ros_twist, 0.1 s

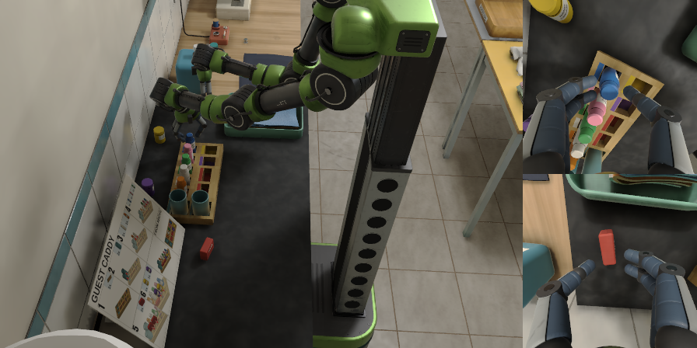R 510 -413 84, 0 1 -100, -20 98 1, 41, tips 0 -29 145, 12 28 147, -12 29 146. L 535 -159 102, 3 -6 -100, -94 -35 -1, 37, tips 0 28 146, 12 -26 147, -12 -26 146. Base. Camera 234 1195 1416, 2 -67 -74, -100 -5 2

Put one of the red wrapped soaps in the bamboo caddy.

right_twist: {linear: {x: 0.000, y: 0.000, z: 0.000}, angular: {x: 0.00, y: 0.00, z: 0.00}}
right_gripper: {position: 0.041}
right_thumb: {thumb_x: 0.000, thumb_y: 0.000, thumb_z: 0.000}
right_index: {index_x: 0.000, index_y: 0.000, index_z: 0.000}
right_middle: {middle_x: 0.000, middle_y: 0.000, middle_z: 0.000}
left_twist: {linear: {x: -0.008, y: 0.006, z: 0.057}, angular: {x: 0.02, y: 0.05, z: 0.01}}
left_gripper: {position: 0.038}
left_thumb: {thumb_x: 0.000, thumb_y: -0.014, thumb_z: 0.000}
left_index: {index_x: 0.000, index_y: 0.000, index_z: 0.000}
left_middle: {middle_x: 0.000, middle_y: 0.000, middle_z: 0.000}
cmd_vel: {linear: {x: 0.000, y: 0.000}, angular: {z: 0.00}}
